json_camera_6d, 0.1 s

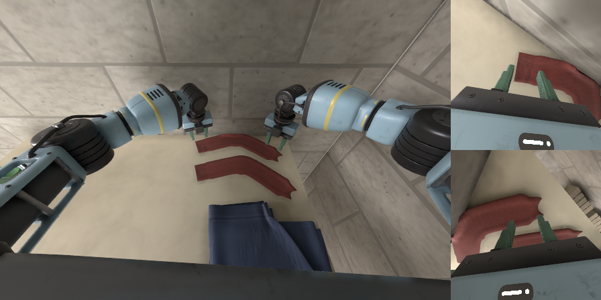R 203 -23 625, -1 67 74, 79 46 -40, 46. L -115 -63 661, -6 49 87, 95 -25 21, 48. Base. Head 3 49. Camera 519, 0 -66 -75
{"right": {"position": [0.203, -0.023, 0.625], "rotation": [0.609, -0.586, 0.534, 0.793, 0.455, -0.405], "gripper": 0.046}, "left": {"position": [-0.115, -0.063, 0.661], "rotation": [-0.316, -0.834, 0.452, 0.947, -0.247, 0.207], "gripper": 0.048}, "base": [0.000, 0.000, 0.000], "head": [0.051, 0.849]}

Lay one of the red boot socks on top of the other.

{"right": {"position": [0.205, -0.016, 0.631], "rotation": [0.610, -0.586, 0.534, 0.793, 0.456, -0.405], "gripper": 0.046}, "left": {"position": [-0.114, -0.056, 0.666], "rotation": [-0.320, -0.833, 0.451, 0.945, -0.250, 0.209], "gripper": 0.046}, "base": [0.000, 0.000, 0.000], "head": [0.049, 0.849]}
